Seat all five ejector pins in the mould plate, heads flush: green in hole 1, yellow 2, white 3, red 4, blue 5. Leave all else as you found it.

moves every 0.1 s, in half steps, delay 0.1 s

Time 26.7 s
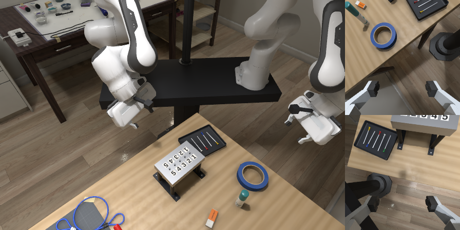C548 R471665392546585476442509419080e437542481 L611668378445582483492515599080e617547470

hold
R490492501501494504500 L496502501500506500500
R474482504504486507500 L491502505500516500460
R453466509506478513500e491500556 L484504507502530499460
R431452514509468520500e500502571 L480506509501542497460
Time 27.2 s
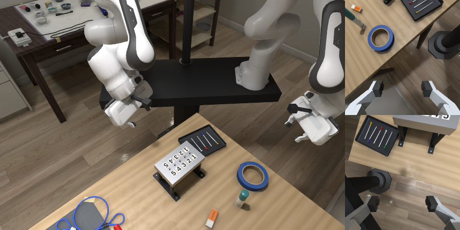C548 R469664392545587479446508416080e436542484 L610668378444582486498515599066e617547470

R418444519511462526500 L477510512501548497470
R408440520509458529500 L473508513501552497500
R403436519508456531500 L471510514501556497500
R403434517504456532500 L470510512501558497500
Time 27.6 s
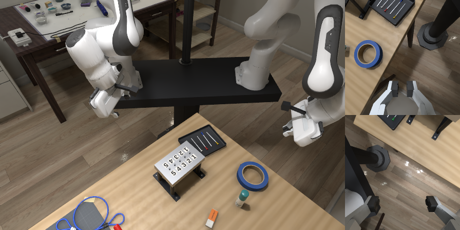C548 R451652396532595496470506405080e436543499 L605670381445583508533513593014e617549465

R402434515502456533500 L470510512501558497500
R402434515500456532500 L470510512501556497500
R404434515498456532500 L473508513501556497500
R404434515496456533500 L473510513499556496500
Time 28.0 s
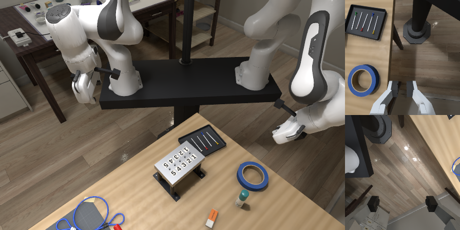C548 R427636400506600503506503400080e439545510 L597672384457584534574512566014e615552459

R404434515493456532500 L472510511499556496500
R406432514489456531500 L470510512499556498500
R407432511487456530500 L474510511499556498500
R407432511484458528500 L475510513499556496500
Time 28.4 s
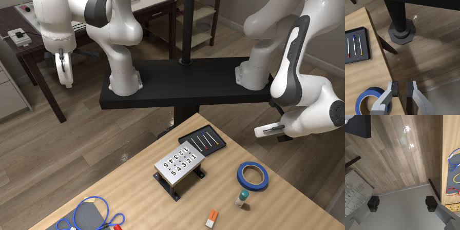C548 R408623402485599496535502406080e441549520 L592674386474585546594511533014e612554455

R413440510485462524500 L471508509497556497500
R437454508487470519500 L471510509497556499500
R461472504491482511500 L474510511499556498500
R484488501496492506500 L474510511497558497500
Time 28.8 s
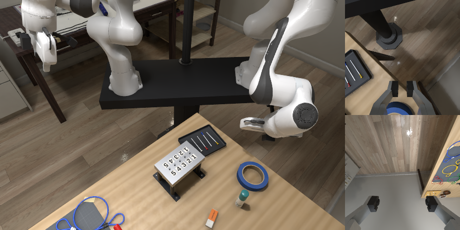C548 R389609405471593478561500421080e442554529 L585676389500586551598509484014e608556453

L471510507495558497500
L471510509497556499500
R501500497 L473510509497556499500
L471510509496556499500
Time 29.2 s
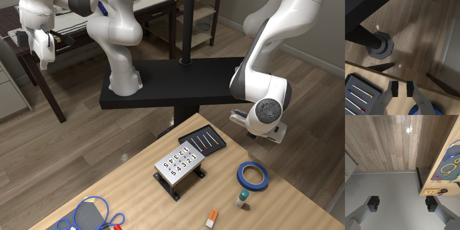C548 R388609405471593477563500422080e442555530 L579678390523587544582507443014e603556453

L471508509496556499500
L473508507498556501500
L471508507498556501500
L471510507496558501500
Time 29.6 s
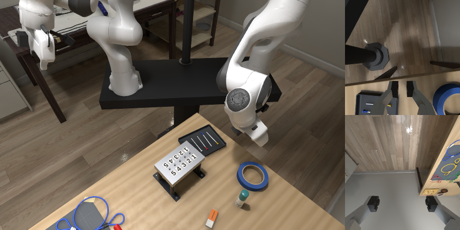C548 R388609405470593477562500422080e442555530 L573680392539588528549506413014e600556454

L471510507496558501500
L471510507496556501500
L471510507497556503500
L469508508497556503500
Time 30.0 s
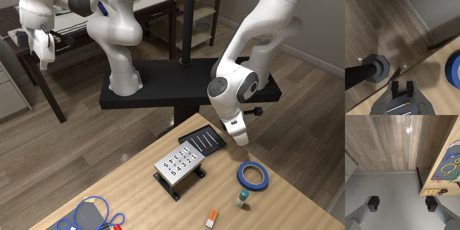C548 R388609405471593477562500422080e442555530 L567682393546588509512504401014e597555457

L471510507499556503500
L469510508499556503500
L471510507499556503500
L469510508499556504500
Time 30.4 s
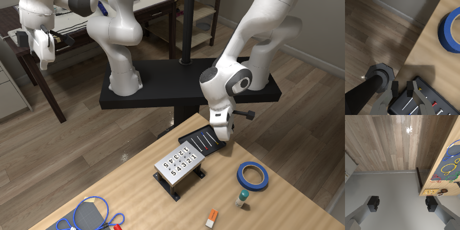C548 R388609405471593477562500422080e442555530 L560685395543589485463503407014e596553460

L469510508499556504500
L469510508499558504500
L469512508499554504500
L475516506499546503500
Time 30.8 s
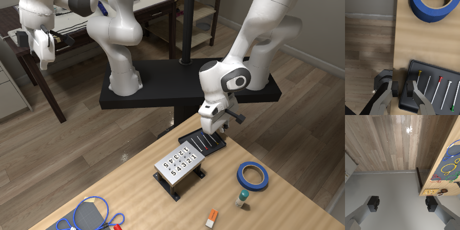C548 R388609405471593477562500422080e442555530 L553687397530590469426501433014e596553461

L480520504501536502500
L490522503501518502500
L498518501501506502500
hold
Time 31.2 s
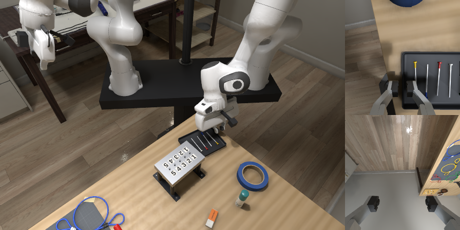C548 R388609405471593477562500422080e442555530 L549691398521590463413500450014e595555458

hold
L500500500
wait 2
L500504500
L500510500
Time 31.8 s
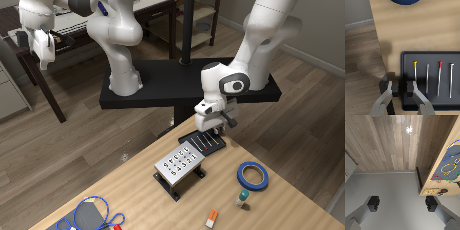C548 R388609405471593477562500422080e442555530 L549692398521591463413500451014e595555457

L500516500499498498500
L500520500
L501520502
L503518501
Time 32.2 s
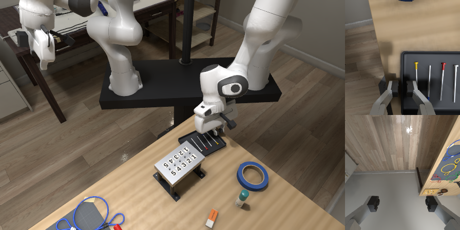C548 R388609405471593477562500422080e442555530 L549695398522590463413500450014e593557455

L500512500
L500508500
hold
hold
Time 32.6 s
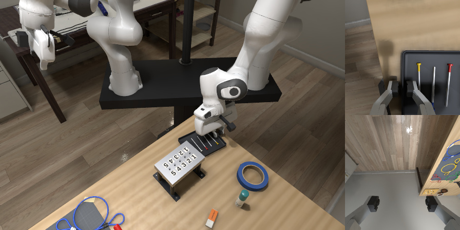C548 R388609405471593477562500422080e442555530 L549698398522590463413500450014e593559453

L498500501500500500486
hold
L500500500
hold
hold
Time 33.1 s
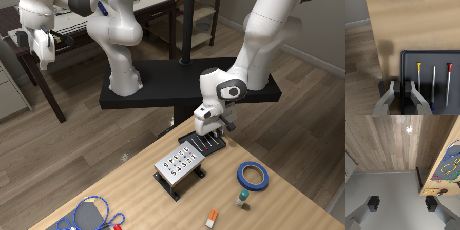C548 R388609405471593477562500422080e442555530 L549698398522590463413500450003e593559453

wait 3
L503500501
L508500506
L518500511
L526500515
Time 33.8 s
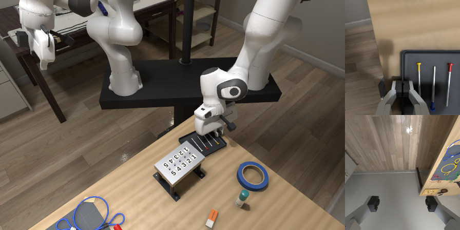C548 R388609405471593477562500422080e442555530 L550698398522590463413500450003e593558453

L530500520
L533500523
L532500521
L528500516
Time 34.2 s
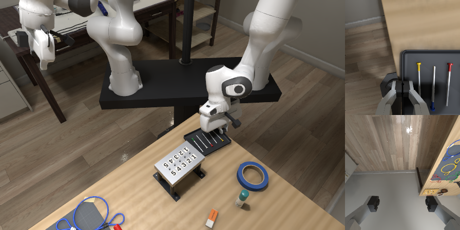C548 R388609405471593477562500422080e442555530 L556698403521590463413500450003e595556456

L518500511
L511500507
L506500504
L503500501
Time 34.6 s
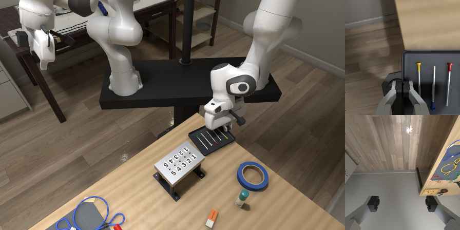C548 R388609405471593477562500422080e442555530 L561698405522590463413500450003e596555457

hold
hold
L500500500500500500512
hold
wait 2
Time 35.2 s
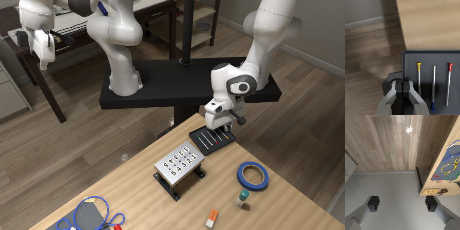C548 R388609405471593477562500422080e442555530 L561698406522590463413500450003e596555457

hold
hold
L498492501
L496476499
L476460491
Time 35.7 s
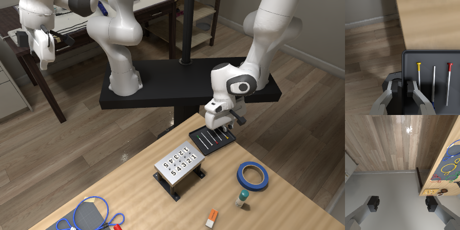C548 R388609405471593477562500422080e442555530 L561697406522590463413500450015e596554458

L446446482
L415452473500498500500
L394470465500496500500
L391500464
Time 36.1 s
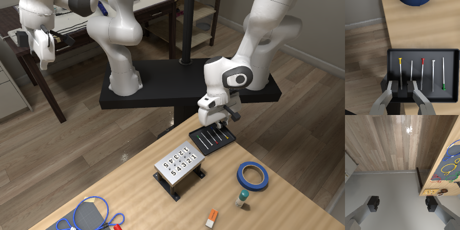C548 R388608405470593477562500422080e442555530 L550687402522590463414500450015e595552463

L402524469501498502500
L430534479
L465530488
L489520497496500501500
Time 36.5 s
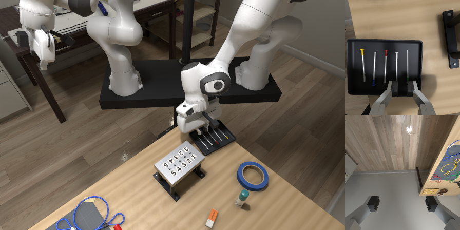C548 R388609405470593477563500422080e443555530 L530691395523591465415501447015e587560454

hold
hold
hold
hold
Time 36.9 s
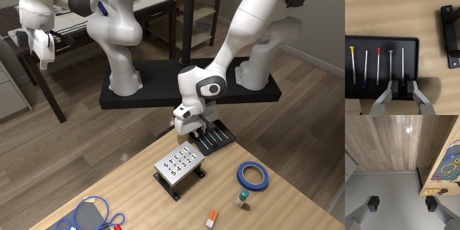C548 R388609405470593477562500422080e442555530 L528693394522590464415500447015e586562452

hold
L499504498
L499510498
L501518497502500499500
L501522497
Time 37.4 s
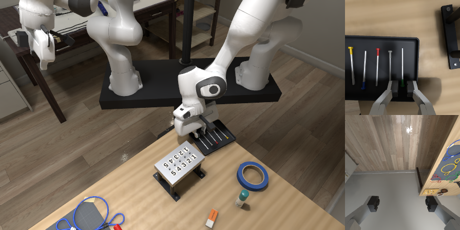C548 R388609405471593477562500422080e442555530 L528694394522590464415500447015e585563451

L501520497
L498516501
L498512501
L500508500
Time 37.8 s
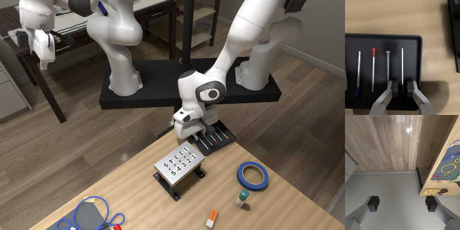C548 R388609405470593477562500422080e442555530 L528698394523591464415500447015e584565449

L502504499
hold
hold
L500500500500500500486
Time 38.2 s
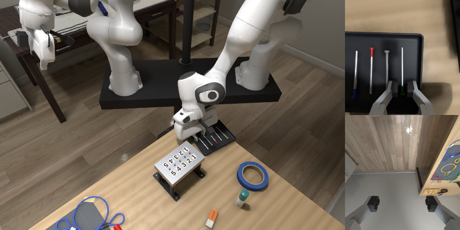C548 R388609405471593477562500422080e442555530 L528699394523591464415500447015e584566448

hold
hold
hold
hold
hold
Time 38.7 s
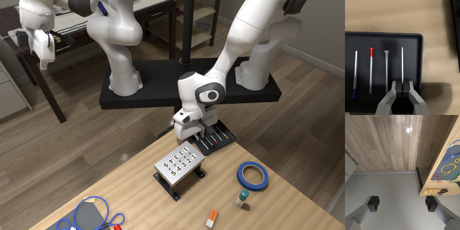C548 R388609405471593477562500422080e442555530 L528699394523591464415500447003e584566448

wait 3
L500484500
L500466500501498502500
L500444500509492508500
L499432503521486512500
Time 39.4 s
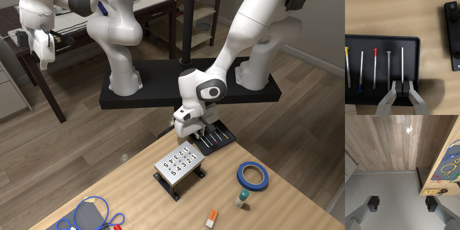C548 R388609405471593477562500422080e442555530 L528694394522591465416500446003e585564450

L499426503530478520500
L497428503537472528500
L497432499538468534500
L494432494537468536500
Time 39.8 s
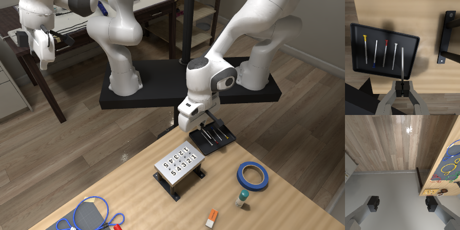C548 R388609405471593477562500422080e442555530 L528678394509599489427499432003e594556456

L489434485535470537500
L487440473534470539500
L483452459533470542500
L478460446529468545500
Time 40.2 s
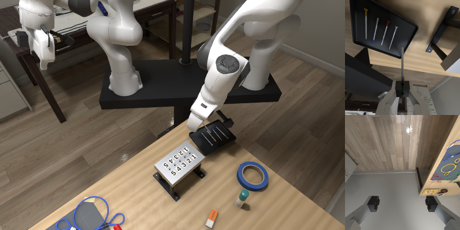C548 R388609405471593477562500422080e442555530 L525665390480597513445500417003e603553458

L476468439526468546500
L477474436522468548500
L474476435518468549500
L476474432516468549500
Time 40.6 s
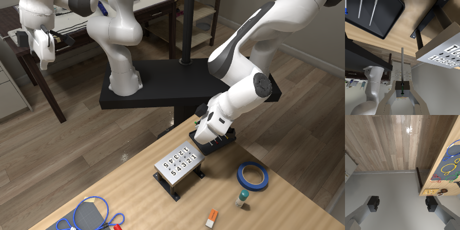C548 R388609405471593477563500422080e442555530 L520658377445581520466500406003e612558449

L476474432514470550500
L477476436510470551500e564568443
L482488445508474544500
L488502458504480532500
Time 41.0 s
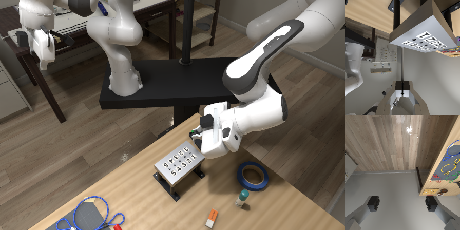C548 R388609405471593477562500422080e442555530 L515653363417555510487500401003e623570438

L493516477502488518500
L498520492
L500512500
hold
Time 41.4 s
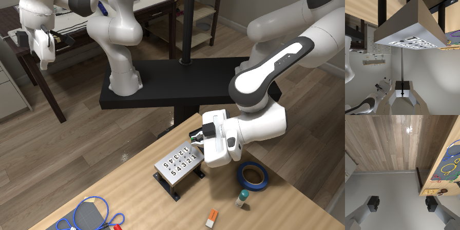C548 R388609405471593477563500422080e442555530 L514656359411545505495500400003e629580432

hold
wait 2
L498502501
L497508499
L497510499
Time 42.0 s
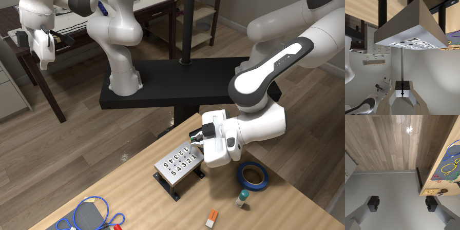C548 R388609405471593477562500422080e442555530 L514656359411545505495500400003e629580431

L500510500
L500510500
L500512500
L500512500
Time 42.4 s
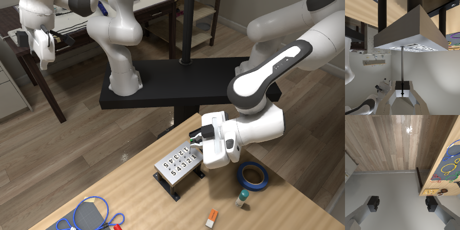C548 R388609405471593477562500422080e442555530 L514658359411545505494500400003e629581430

L500512500
L500512500
L500510500
L500510500
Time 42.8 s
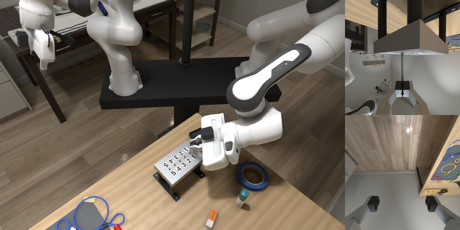C548 R388609405471593477562500422080e442555530 L514660359411545505494500400003e629583430

L500512500
L500514500
L500512500
L500510500
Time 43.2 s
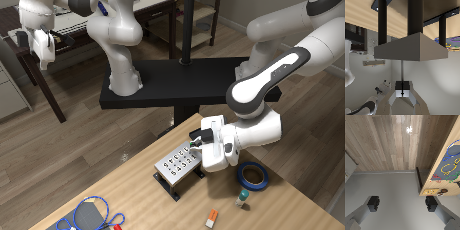C548 R388609405471593477562500422080e442555530 L514663359411545505495500400003e629584429

L500510500
L500510500
L500510500
L500512500
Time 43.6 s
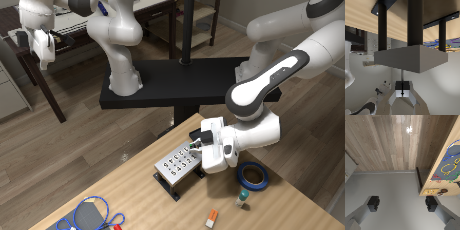C548 R388609405471593477562500422080e442555530 L514665359411545505495500400003e629586428

L500512500
L500512500
L500510500
L500510500
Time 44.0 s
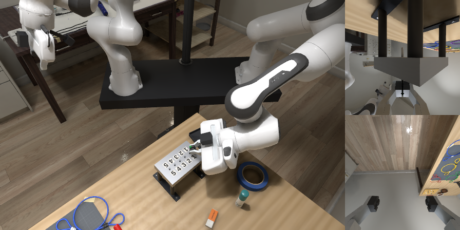C548 R388609405471593477562500422080e442555530 L514668359411545505494500400003e629587427

L500510500
L500510500
hold
hold
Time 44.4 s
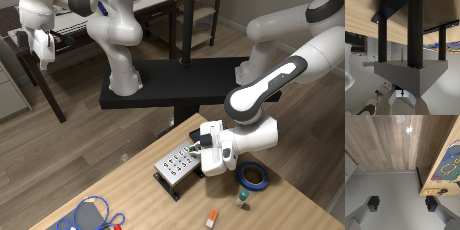C548 R388609405471593477562500422080e442555530 L514670359411545505494500400003e629589426

hold
L500500500498500501512
hold
hold
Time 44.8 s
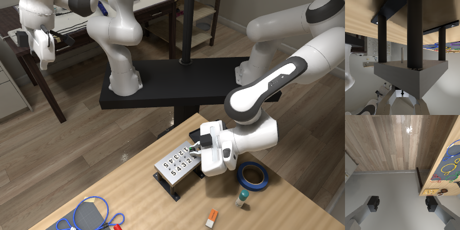C548 R388609405471593477562500422080e442555530 L514670359411545505495499400003e629589426

hold
hold
hold
L500492500
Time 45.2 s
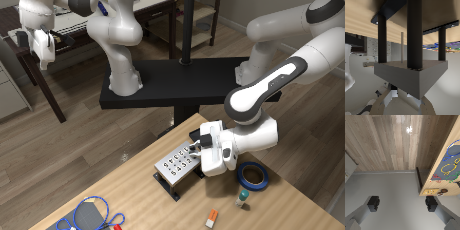C548 R388609405471593477562500422080e442555530 L514670359411545505495499400015e629589426

L500478500502498499500
L499462498500490494500
L502450499499480485500
L506450506501468479500
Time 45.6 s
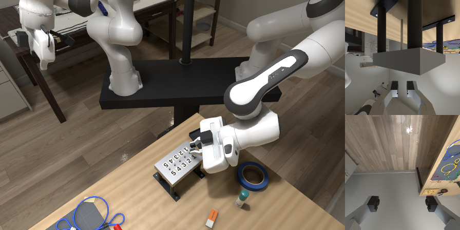C548 R388609405471593477562500422080e442555530 L514664359412548500500500400015e629585428

L517466513503460472500
L526486521505456469500
L534500527508454468500
L538512532511454469500
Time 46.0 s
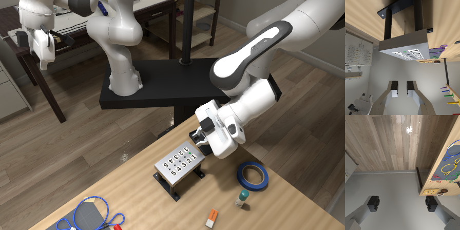C548 R388609405471593477562500422080e442555530 L519658362427565477531501405015e621569438

L537516530512456471500
L537516528512460473500
L533510523513464477500
L530506522512468479500e434472570
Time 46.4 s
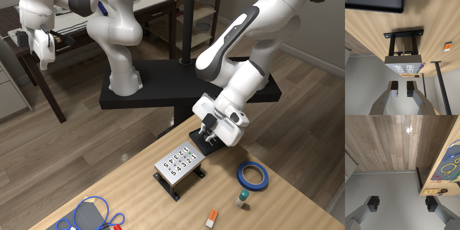C548 R388609405470593477562500422080e442555530 L526662368449579466556501417015e603557452

L530510522513468481500e454480557
L529516524515468482500e463486548
L526516523516468484500
L531520525518464484500
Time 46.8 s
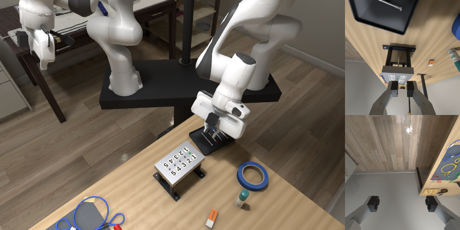C548 R388609405470593477562500422080e442555530 L532665374471589466577501436015e592552465

L535522529522458482500
L535526531526454483500
L537530530529454486500
L535532531530454490500
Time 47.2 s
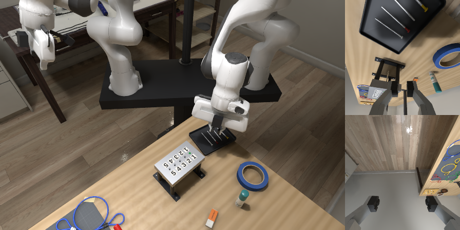C548 R388609405470593477562500422080e442555530 L539669379489596474592500461015e587551471

L531532530531454492500
L531532530532456496500
L531532530533456498500
L529532531532454502500
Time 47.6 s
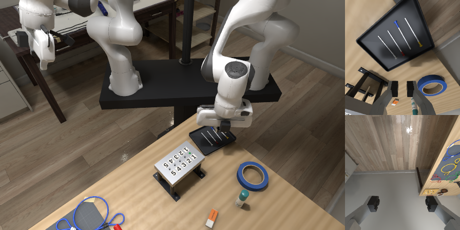C548 R388609405471593477562500422080e442555530 L547677387500600499600500500015e585552470

L526534529531454505500
L528532529532456507500
L526532529530456509500
L525534525527458512500
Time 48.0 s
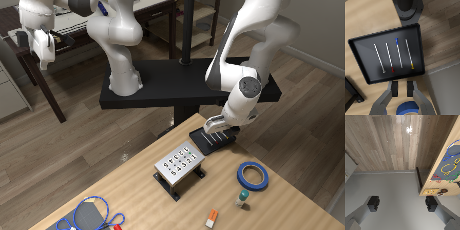C548 R388609405471593477562500422080e442555530 L552684393494598519595500531015e585554466

L522536522523464512500
L516532516518474509500
L507526508
L503516501503498501500
